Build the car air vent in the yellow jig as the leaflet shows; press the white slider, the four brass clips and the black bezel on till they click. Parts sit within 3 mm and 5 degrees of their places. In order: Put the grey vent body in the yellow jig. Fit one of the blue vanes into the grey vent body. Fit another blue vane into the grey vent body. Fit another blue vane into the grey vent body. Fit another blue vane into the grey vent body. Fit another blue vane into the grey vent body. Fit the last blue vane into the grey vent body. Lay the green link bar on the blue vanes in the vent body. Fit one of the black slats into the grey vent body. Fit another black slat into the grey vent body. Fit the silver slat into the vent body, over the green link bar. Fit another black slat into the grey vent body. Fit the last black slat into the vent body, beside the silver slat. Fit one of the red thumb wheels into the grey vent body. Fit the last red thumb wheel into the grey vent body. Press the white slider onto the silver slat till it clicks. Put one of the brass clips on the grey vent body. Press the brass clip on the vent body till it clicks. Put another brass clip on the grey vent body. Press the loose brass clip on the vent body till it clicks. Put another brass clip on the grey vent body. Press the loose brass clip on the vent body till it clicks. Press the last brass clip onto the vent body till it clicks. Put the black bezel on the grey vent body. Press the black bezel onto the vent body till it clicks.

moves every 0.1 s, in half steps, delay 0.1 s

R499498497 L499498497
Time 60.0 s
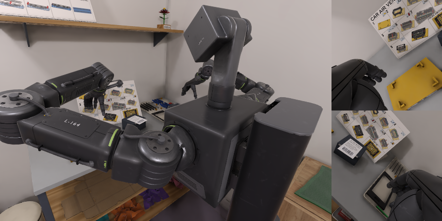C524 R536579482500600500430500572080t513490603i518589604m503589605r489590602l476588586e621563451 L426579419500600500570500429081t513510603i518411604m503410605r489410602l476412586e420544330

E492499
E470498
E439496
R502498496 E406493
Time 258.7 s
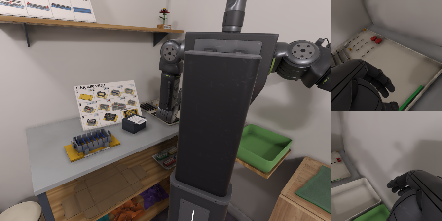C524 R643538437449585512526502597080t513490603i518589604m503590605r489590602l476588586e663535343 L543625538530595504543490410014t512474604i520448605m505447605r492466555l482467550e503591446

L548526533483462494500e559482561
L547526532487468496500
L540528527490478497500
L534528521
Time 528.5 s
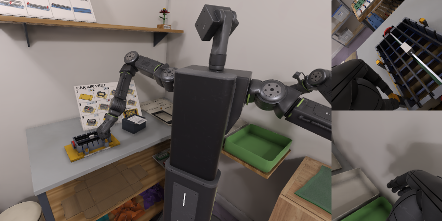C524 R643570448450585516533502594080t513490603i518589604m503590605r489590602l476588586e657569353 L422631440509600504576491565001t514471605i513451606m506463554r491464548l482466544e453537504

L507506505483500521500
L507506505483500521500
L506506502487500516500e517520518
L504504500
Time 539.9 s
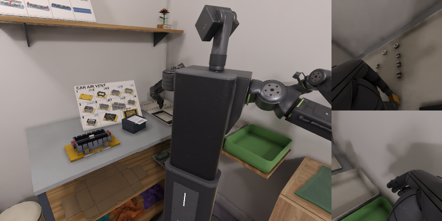C524 R643570448450585516533502594080t513490603i518589604m503590605r489590602l476588586e657569353 L494641585504600508458509409002t512472604i513452605m505463560r492467553l482468548e524553527

Lt501492498r500500498
L499496497m500500497r500500498l501500498
L499480497
L499464497i501508498m500500497r500500498l500500498e504468502
L500452500
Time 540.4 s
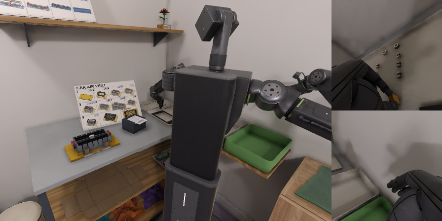C524 R643570448450585516533502594080t513490603i518589604m503590605r489590602l476588586e657569353 L494640585504600508458508409002t512473604i513453605m505463557r492467551l483467546e525553527

L498454499
L498466499
hold
hold
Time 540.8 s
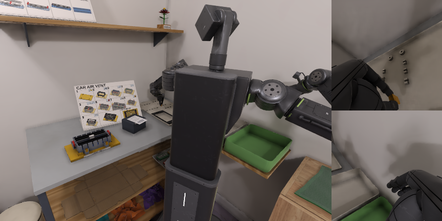C524 R643570448450585516533502594080t513490603i518589604m503590605r489590602l476588586e656569352 L494633585504600508458509409002t512473604i513452606m505463555r492467550l482467545e526547526

hold
hold
L489478489
L479458478500498500500
L465438464498486499500
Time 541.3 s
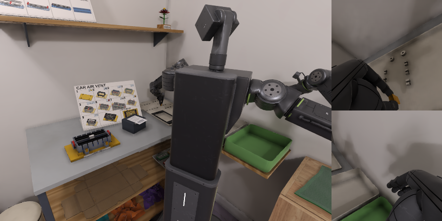C524 R643570448450585516533502594080t513490603i518589604m503590605r489590602l476588586e656569352 L493632585504600508458509409002t512473604i513452606m505463555r492467550l482467545e526546526

L454430453497474497500e504434491
L445426445495464496500
L438424440495456496500
L435424437493454495500
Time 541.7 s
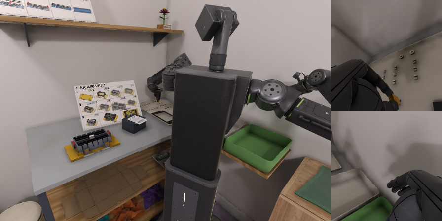C524 R643570448450585516533502594080t513490603i518589604m503590605r489590602l476588586e656569352 L487621578504600507470508405002t512473604i513452606m505463555r492467550l482467545e527536525

L433426436493452495500
L432430433493452495500e495436481
L431436431493452495500e493440480
L432444424493452495500e488446482
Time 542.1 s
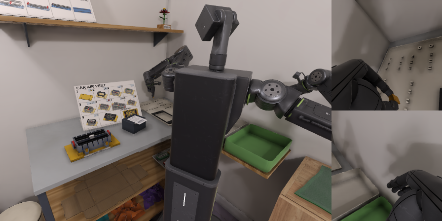C524 R643570448450585516533502594080t513490603i518589604m503590605r489590602l476588586e656569352 L476608568505600505497506400002t512473604i513452606m505463555r492467550l482467545e527525522

L432454424493452495500e487456484
L436466428491454496500e490466487
L444476436490454498500e494474489
L448484442488454497500
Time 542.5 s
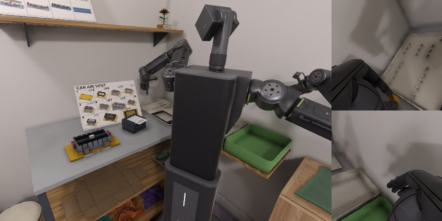C524 R643570448450585516533502594080t513490603i518589604m503590605r489590602l476588586e656569352 L465600555507600504524502403002t512473604i513452606m505463555r492467550l482467545e525517519

L452488443488454497500
L450494443488452497500
L451496441487452499500
L450498438487452499500
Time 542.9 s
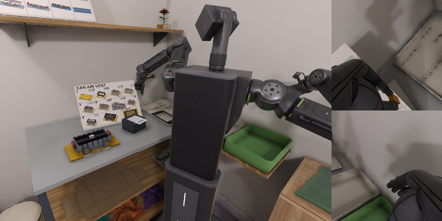C524 R643570448450585516533502594080t513490603i518589604m503590605r489590602l476588586e656569352 L455598544508600499552494415002t512473604i513452606m505463555r492467550l482467545e523514518

L450502436487454499500
L449504436488454497500e473494502
L449508436488454497500e469494502
L447510435488452497500t502491497r500499499l500499499
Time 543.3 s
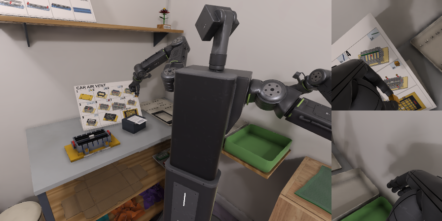C524 R643570448450585516533502594080t513490603i518589604m503590605r489590602l476588586e656569352 L448598535510599495571489430002t512473604i513452606m505463555r492467550l482467545e521513518

L449512434486452497500
L449512434486452497500
L451512435487454499500
L450514436487454499500t501492498r499499499l500499500
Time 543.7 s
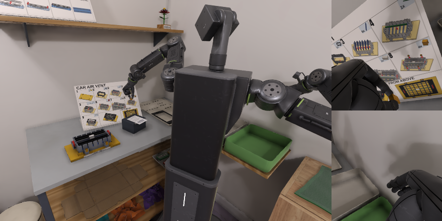C524 R643570448450585516533502594080t513490603i518589604m503590605r489590602l476588586e657569353 L440600524515598491587483454002t513472604i513452606m505463555r492466549l482467544e514513519

L450516436487454499500
L450518436489454500500
L449520434491454501500
L447524429495454502500e446530510
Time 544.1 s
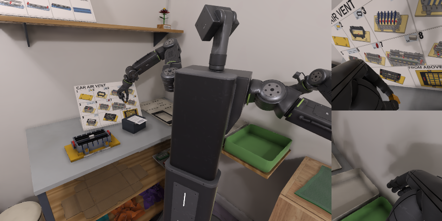C524 R643570448450585516533502594080t513490603i518589604m503590605r489590602l476588586e657569353 L432603514518598489596480480002t513472604i513452606m505463555r491465548l482466544e508517522

L443528423498454506500
L441530417501454509500
L440534415503452510500
L441536417503452510500
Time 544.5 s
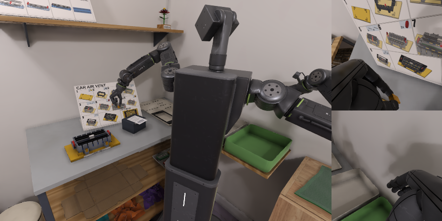C524 R643570448450585516533502594080t513490603i518589604m503590605r489590602l476588586e657569353 L423607501519598492598481507002t513472604i513452606m505463555r491465548l482466544e498523523

L443538418503452510500
L446540421503452510500
L446540421501454509500
L446540421501452509500
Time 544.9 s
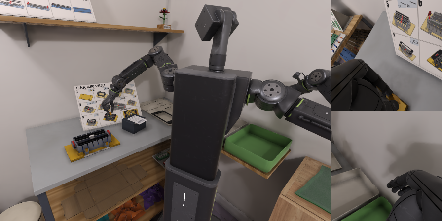C524 R643570448450585516533502594080t513490603i518589604m503590605r489590602l476588586e657569353 L413614488515599499593486534002t513472604i513452606m505463555r491465548l482466544e485529523

L446540421501454509500
L450544427503458510500
L457548437501466507500
L466548451
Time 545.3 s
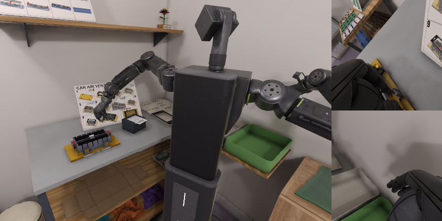C524 R643570448450585516533502594080t513490603i518589604m503590605r489590602l476588586e657569353 L403622474510599503580490560002t513472604i513452606m505463555r491465548l482466544e470539518

L476544464501490503500e454516475
L487532479e467508480
hold
L499504497499500502500
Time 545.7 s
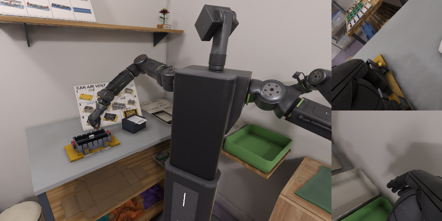C524 R642570448450585516533502594080t513490603i518589604m503590605r489590602l476588586e657569353 L399629468508600504575491565002t513472604i513452606m505463555r491465548l482466544e464541515

hold
hold
hold
hold
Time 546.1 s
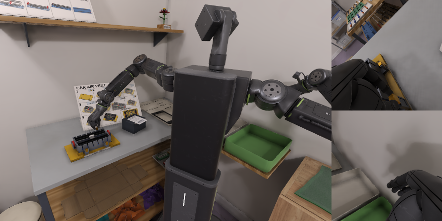C524 R643570448450585516533502594080t513490603i518589604m503590605r489590602l476588586e657569353 L398629468508600504576492565002t513472604i513452606m505463555r491465548l482466544e464541515

hold
hold
L503500499t500492498r500499500
hold
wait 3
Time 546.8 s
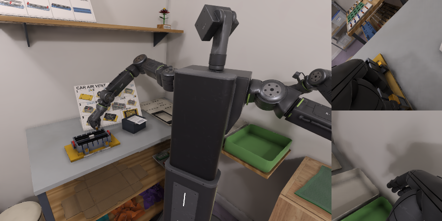C524 R643570448450585516533502594080t513490603i518589604m503590605r489590602l476588586e657569353 L399629468508600504576492565002t512472604i513452606m505463555r491465549l482466544e464541515

L498502499
L498506499
L499508497
L499508497
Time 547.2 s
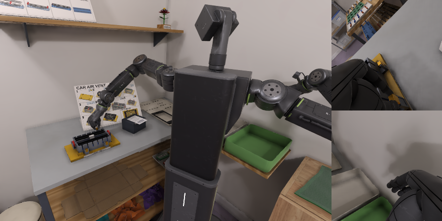C524 R643570448450585516533502594080t513490603i518589604m503590605r489590602l476588586e657569353 L399630468508600504576492565002t512472604i513452606m505463555r491465549l482466544e464541515

L497506497
L497504497
L501504498495500507500
L504504502488500514500
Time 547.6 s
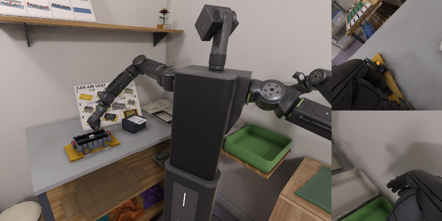C524 R643570448450585516533502594080t513490603i518589604m503590605r489590602l476588586e657569353 L398631468508600504576492565002t512472604i513452606m505463555r491465549l482466544e463542514

L507506505483500521500
L507506505483500521500
L506504502487500516500
hold
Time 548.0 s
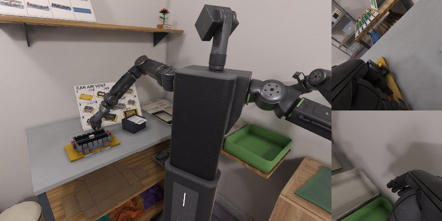C524 R643570448450585516533502594080t513490603i518589604m503590605r489590602l476588586e657569353 L399632469497600495576506565002t512472604i513452606m505463555r491465549l482466544e466543516

hold
hold
hold
Lt501494498i501506498
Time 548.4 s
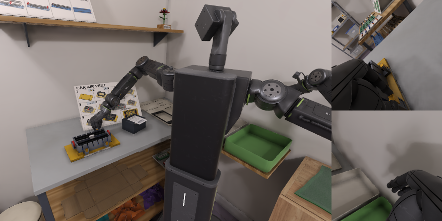C524 R643570448450585516533502594080t513490603i518589604m503590605r489590602l476588586e657569353 L399632468494600493576509565002t512472604i513452606m505463555r491465549l482466544e468544517

Lt500498499i500502499
Lt500501500i500499500
Lt500501500i500499500
Lt500502500i500498500
Lt500502500i499497500
